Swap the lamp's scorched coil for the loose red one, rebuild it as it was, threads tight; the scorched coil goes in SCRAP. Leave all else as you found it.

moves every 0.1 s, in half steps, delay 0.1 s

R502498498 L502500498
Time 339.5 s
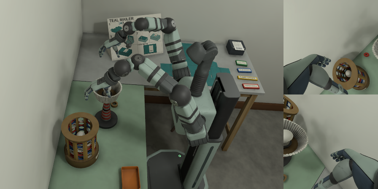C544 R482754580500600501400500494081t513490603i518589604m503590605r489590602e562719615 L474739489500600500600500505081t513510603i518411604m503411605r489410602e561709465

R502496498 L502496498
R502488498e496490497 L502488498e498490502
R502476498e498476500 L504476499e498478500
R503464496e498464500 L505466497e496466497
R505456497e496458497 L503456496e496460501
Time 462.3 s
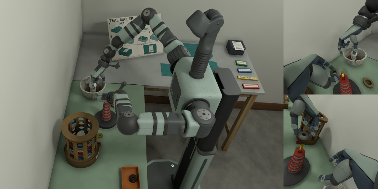C544 R469793559514597479416500445031t513509605i512569605m505537562r492534555e533704609 L481788532511583555598500480013t512478604i513443605m505462552r492464547e509723436

L507502509
L505502509
L503502509
L505502509
L505502509
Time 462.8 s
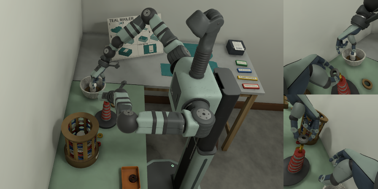C544 R469793559514597478416500445031t513509605i512569605m505537562r492534555e533704609 L481788535511583555598500480013t512478604i513443605m505462552r492464547e509724438

L505502509
L505500509
L503502507
L503502505500500500500
L504504503
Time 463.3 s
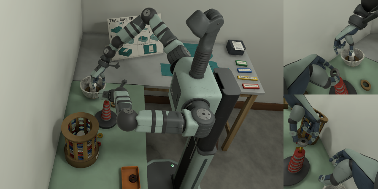C544 R469793559514597478416500445031t513509605i512569605m505537562r492534555e533704609 L481789538511583555598500480013t512478604i513443605m505462552r492464547e509724441

L502506500t502489498i501510498
L502506498
L503506496
L503508496
L502508498
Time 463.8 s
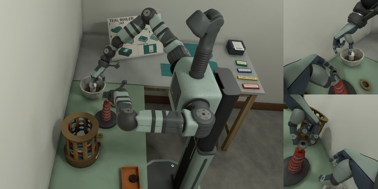C544 R469793559514597479416500445031t513509605i512569605m505537562r492534555e533704609 L482791539511583555598500480013t513478604i512443605m505462552r492464547e509725442

L502506498
L502506498
L502506498
L502504500
hold
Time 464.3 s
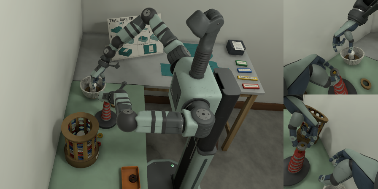C544 R469793559514597479416500445031t513509605i512569605m505537562r492534555e533704609 L482793538511583555598500480013t513478604i512443605m505462552r492464547e509726442

Lt500489497
L502498498
hold
hold
hold
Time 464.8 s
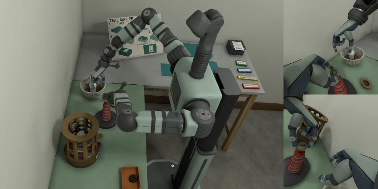C544 R469793559514597478416500445031t513509605i512569605m505537562r492534555e533704609 L482793538512583555598500480013t513478604i512443605m505462552r492464547e509727442

hold
hold
L502494500
L502490500
L502484500
L502480500
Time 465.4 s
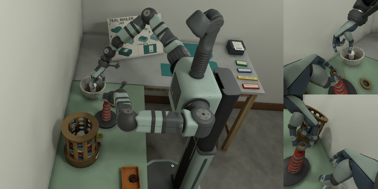C544 R469793559514597478416500445031t513509605i512569605m505537562r492534555e533704609 L481793539511583555598500480013t512478604i512443605m505462552r492464547e509726442

L502482500
L502488498
hold
hold
L502498498
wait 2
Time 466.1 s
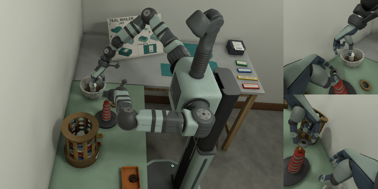C544 R469793559514597479416500445031t513509605i512569605m505537562r492534555e533704609 L481789539511583555598500480013t512478604i512443605m505462552r492464547e509724442

hold
L505496497
hold
L507496497
L507500497
L505504497
L503506496
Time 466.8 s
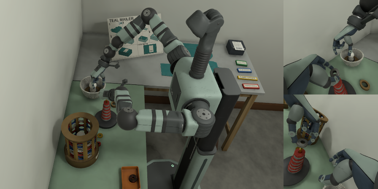C544 R469793559514597479416500445031t513509605i512569605m505537562r492534555e533704609 L482789539511583555598500480013t512478604i512443605m505462552r492464547e509724442

L502506498
L502506498
L502508498
L503510496
L504496499
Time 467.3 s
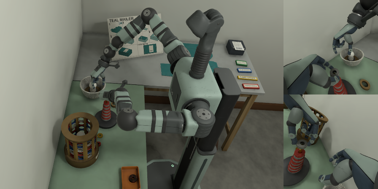C544 R469793559514597479416500445031t513509605i512569605m505537562r492534555e533704609 L482791539511583555598500480013t513478604i512443605m505462552r492464547e509725442

hold
hold
hold
hold
hold
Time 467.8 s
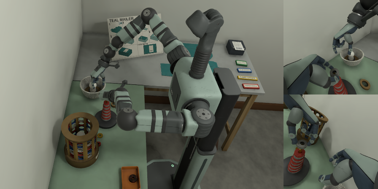C544 R469793559514597478416500445031t513509605i512569605m505537562r492534555e533704609 L482791539511583555598500480013t512478604i512442605m505462552r492464547e509724442

L504494499
L504490499
L504488499
L501488496
hold
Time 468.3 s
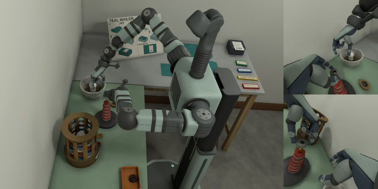C544 R469793559514597478416500445031t513509605i512569605m505537562r492534555e533704609 L483789539511583555598500480013t512478604i512442605m505462552r492464547e509724442

hold
Lt500490498i502512497
hold
hold
hold
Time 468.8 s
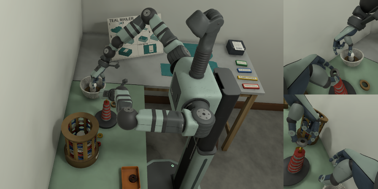C544 R469793559514597478416500445031t513509605i512569605m505537562r492534555e533704609 L482788539511583555598500480013t512478604i512443605m505462552r492464547e509723442

L500500500
L500502500
L500504500
L500504500
L500506500
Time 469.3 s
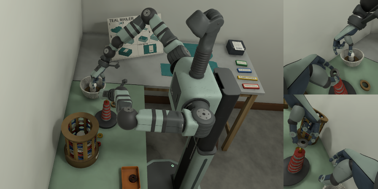C544 R469793559514597478416500445031t513509605i512569605m505537562r492534555e533704609 L482789539511583555598500480013t512478604i512443605m505462552r492464547e509723442

L502506498
L502506498
L503506496
L503508496
L502498498
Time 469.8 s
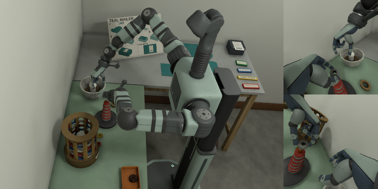C544 R469793559514597478416500445031t513509605i512569605m505537562r492534555e533704609 L481791539511582555598500480013t513478605i513443605m505462552r492464547e509724442

hold
L502492500t502489497i502510497
hold
hold
hold
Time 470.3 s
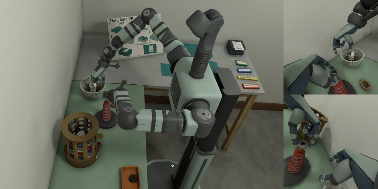C544 R469793559514597479416500445031t513509605i512569605m505537562r492534555e533704609 L481790539511583555598500480013t512479604i513443605m505462552r492464547e509724443

L503496496
L503492496
L503490496
L503490496
hold
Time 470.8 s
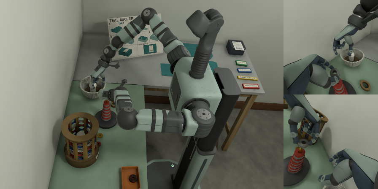C544 R469793559514597478416500445031t513509605i512569605m505537562r492534555e533704609 L481789539511583555598500480013t512478604i513443605m505462552r492464547e509723442

hold
hold
hold
L502498498
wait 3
L501500496
L501504496
L501506496
L503506496t503489497
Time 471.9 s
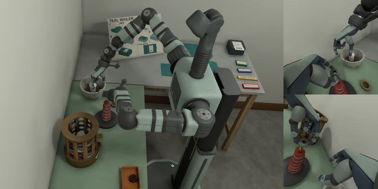C544 R469793559514597478416500445031t513509605i512569605m505537562r492534555e533704609 L481789539511583555598500480013t512478604i513443605m505462552r492464547e509723442

L503506496
L502506498
L502506498
L502508498
L502508498t499489498
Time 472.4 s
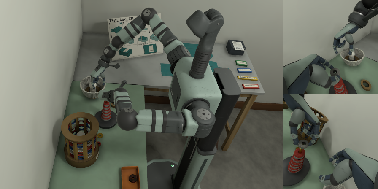C544 R469793559514597479416500445031t513509605i512569605m505537562r492534555e533704609 L481791538511583555598500480013t515478604i513443605m505462552r492464547e509724442

L502498498
hold
hold
hold
hold
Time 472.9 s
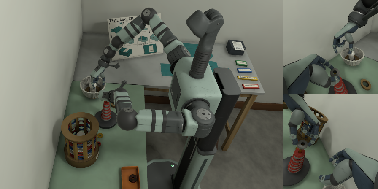C544 R469793559514597478416500445031t513509605i512569605m505537562r492534555e533704609 L481791538512583555598500480013t513479605i513443605m505462552r492464547e509724442

hold
L500494498
L501490496
L501488496
L501490496
L502494498
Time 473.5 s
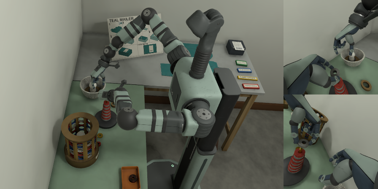C544 R469793559514597478416500445031t513509605i512569605m505537562r492534555e533704609 L481790538511583555598500480013t513479605i513443605m505462552r492464547e509723442

hold
hold
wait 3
L506500499
L508500501
L508502503
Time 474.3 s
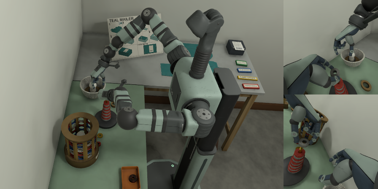C544 R469793559514597478416500445031t513509605i512569605m505537562r492534555e533704609 L481789538511583555598500480013t513479605i513443605m505462552r492464547e509723442

L506504501t501488496i500509498
L504506499
L502506498
L502506498
L502506498
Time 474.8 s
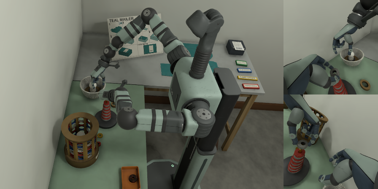C544 R469793559514597478416500445031t513509605i512569605m505537562r492534555e533704609 L482791539511583555598500480013t513478604i512442605m505462552r492464547e509724443

L502508498
L502498498t499490498i502511498
hold
hold
hold
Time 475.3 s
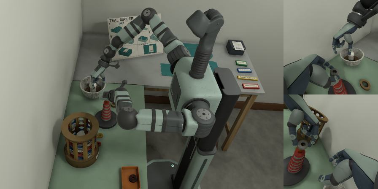C544 R469793559514597478416500445031t513509605i512569605m505537562r492534555e533704609 L482791539511583555598500480013t513478604i513442606m505462552r492464547e509724443

hold
hold
L503496496
L503492496
L503488496
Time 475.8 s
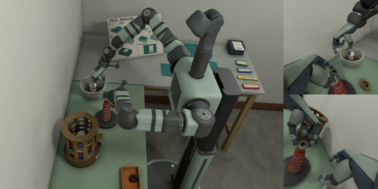C544 R469793559514597479416500445031t513509605i512569605m505537562r492534555e533704609 L482791539511583555598500480013t513478604i513442606m505462552r492464547e509724443

L502490498
L502494498
L502496498
hold
hold
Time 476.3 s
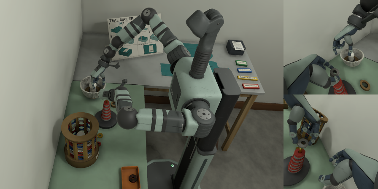C544 R469793559514597478416500445031t513509605i512569605m505537562r492534555e533704609 L482789539512583555598500480013t513478604i513442606m505462552r492464547e509723443

hold
L503498496504500501500
L503498496508500499500
L501500494515500496500
L501502494519500495500
L501502494523500496500
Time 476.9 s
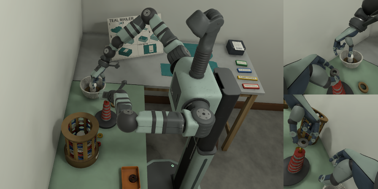C544 R469793559514597478416500445031t513509605i512569605m505537562r492534555e533704609 L482789539512579560598500480013t513478604i513442606m505462552r492464547e509725440

L503500494523500498500
L503500496517500497500
L502500498511500498500
L500500498506500499500
hold
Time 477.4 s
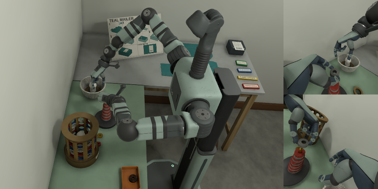C544 R469793559514597479416500445031t513509605i512569605m505537562r492534555e533704609 L481789538514568572598501480013t513478604i513442606m505462552r492464547e510731433

hold
hold
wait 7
L502502498
L502504498
L504506499
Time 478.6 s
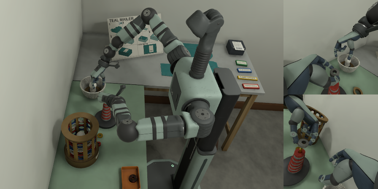C544 R469793559514597479416500445031t513509605i512569605m505537562r492534555e533704609 L481790538515567572598500480013t513478604i513442606m505462552r492464547e510731433

L504504499
L502504498
L502504498
L502506498
L502508498
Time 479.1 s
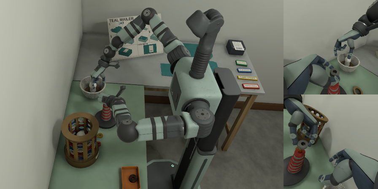C544 R469793559514597478416500445031t513509605i512569605m505537562r492534555e533704609 L482791539515567573598501480013t513478604i513442606m505462552r492464547e510732433

L502508498
L502498498
hold
hold
L502498498
